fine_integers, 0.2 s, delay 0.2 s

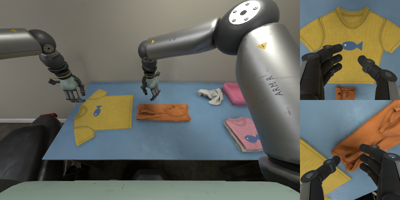R 588 4 133, -1 -1 -100, -55 -84 1, 39, tips 0 -29 145, 23 28 147, 0 28 147, -23 28 147. L 540 413 165, 0 0 -100, 100 0 0, 32, tips 0 26 145, 23 -24 147, 0 -24 147, -23 -24 146. Base. Head 0 49. Camera 134 3 603, 66 0 -75, 0 -100 0
58808,417,13344,30032,-8983,-77,3930,0,-2930,14484,2303,2770,14653,0,2770,14658,-2303,2767,14655,53964,41350,16475,-22151,-22243,30,3172,0,2569,14517,2303,-2360,14655,0,-2373,14671,-2303,-2364,14644,0,0,0,17,8493

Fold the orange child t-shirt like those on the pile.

56721,3225,11457,30706,-5339,-1,3957,0,-2897,14478,2303,2788,14649,0,2751,14652,-2303,2748,14649,53971,41316,16495,-22148,-22237,8,3189,0,2554,14510,2303,-2372,14649,0,-2384,14665,-2303,-2376,14638,-4,-4,4,46,8503
